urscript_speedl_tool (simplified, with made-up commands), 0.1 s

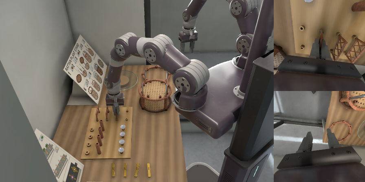R 257 761 1282, 0 100 0, -97 0 -25, 46. L -163 970 1000, -1 100 0, -100 -1 2, 9. Base. Camera 1010, -3 63 77, 100 5 0

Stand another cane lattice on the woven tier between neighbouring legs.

right: speedl(in_tool([0.000, 0.000, 0.000, 0.00, 0.00, 0.00]), a=5)
right: rq_move(130)
left: speedl(in_tool([-0.048, -0.038, -0.180, 0.09, -0.02, -0.36]), a=5)
left: rq_move(255)
set_base([0.000, 0.000, 0.00])
